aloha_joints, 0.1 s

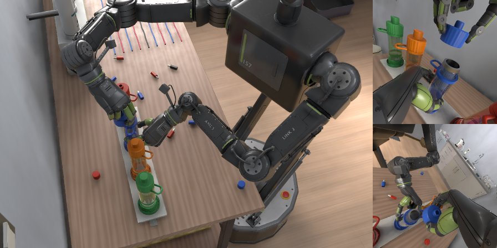R joints 86 46 -71 82 118 -88 -62, 488 -192 230, 1 0 -100, -19 98 0, 42, tips 16 18 124, 24 75 125, 6 76 125, -10 43 56, -22 41 51. L joints 52 -3 -91 93 -10 -81 149, 455 -208 79, 42 -71 -56, -86 -50 0, 41, tips 15 -17 124, 24 -73 125, 6 -74 125, -10 -40 58, -21 -39 52. Torso joints 406. Base. Camera 810 429 1120, -40 -42 -81, -73 68 0
[0.913, -0.060, -1.580, 1.627, -0.174, -1.417, 2.602, 0.43, 0.015, -0.017, 0.124, 0.024, -0.073, 0.125, 0.006, -0.074, 0.125, -0.010, -0.040, 0.058, -0.021, -0.039, 0.052, 1.494, 0.804, -1.242, 1.430, 2.057, -1.537, -1.089, 0.44, 0.016, 0.018, 0.124, 0.024, 0.075, 0.125, 0.006, 0.076, 0.125, -0.010, 0.043, 0.056, -0.022, 0.041, 0.051, 0.406, 0.000, 0.000, 0.000]

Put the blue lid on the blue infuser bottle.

[0.913, -0.059, -1.580, 1.627, -0.174, -1.416, 2.602, 0.28, 0.017, -0.040, 0.119, 0.022, -0.062, 0.123, 0.006, -0.061, 0.121, -0.009, -0.041, 0.057, -0.021, -0.040, 0.052, 1.455, 0.859, -1.228, 1.495, 2.081, -1.590, -1.179, 0.28, 0.018, 0.041, 0.119, 0.023, 0.063, 0.123, 0.005, 0.065, 0.122, -0.010, 0.044, 0.055, -0.021, 0.041, 0.051, 0.406, 0.000, 0.000, 0.000]
